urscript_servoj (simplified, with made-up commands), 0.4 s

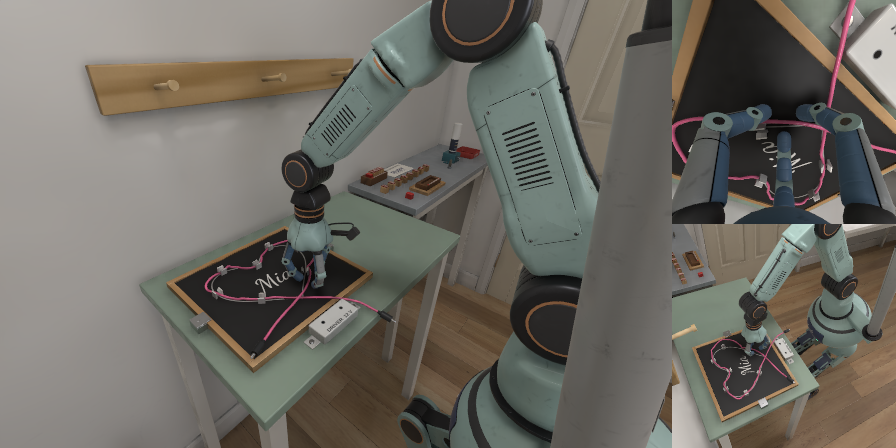R joints -8 12 116 -2 41 -89, 394 54 811, -2 0 -100, -14 99 0, 34, tips 0 -25 146, 21 13 146, -21 13 146. Torso joints 129. Base. Camera -10 448 1271, 56 -66 -50, -75 -66 3
servoj([-0.1335, 0.2074, 2.0287, -0.0424, 0.7169, -1.5474])
rq_move(194)
set_thumb([0.000, -0.025, 0.146])
set_index([0.021, 0.013, 0.146])
set_middle([-0.021, 0.013, 0.146])
set_torso([0.129])
set_base([0.000, 0.000, 0.0000])

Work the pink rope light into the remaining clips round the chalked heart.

servoj([-0.1332, 0.2148, 2.0317, -0.0433, 0.7063, -1.5466])
rq_move(195)
set_index([0.021, 0.012, 0.146])
set_middle([-0.022, 0.013, 0.146])
